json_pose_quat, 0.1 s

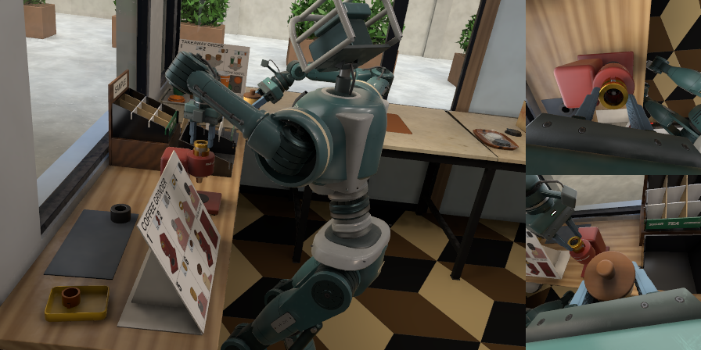R 431 -244 306, 54 54 -64, 70 -71 0, 57. L 463 -29 227, 0 -1 -100, -98 -20 0, 48. Base. Camera -373 1207 794, 40 -82 -41, -87 -48 11
{"right": {"position": [0.431, -0.244, 0.306], "rotation": [0.160, -0.838, -0.346, -0.391], "gripper": 0.057}, "left": {"position": [0.463, -0.029, 0.227], "rotation": [0.004, 0.774, -0.633, 0.004], "gripper": 0.048}, "base": [0.000, 0.000, 0.000]}

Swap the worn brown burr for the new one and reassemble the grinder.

{"right": {"rotation": [0.159, -0.838, -0.346, -0.391], "gripper": 0.042}, "left": {"position": [0.463, -0.029, 0.230], "gripper": 0.034}}
